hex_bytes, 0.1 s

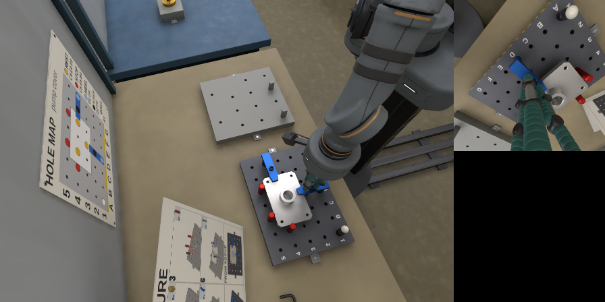R 190 662 255, -1 100 0, 22 0 -97, 15. Base. Camera 1606, -4 88 47, 100 4 0

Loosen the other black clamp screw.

8008008008067F9810FFE800800800
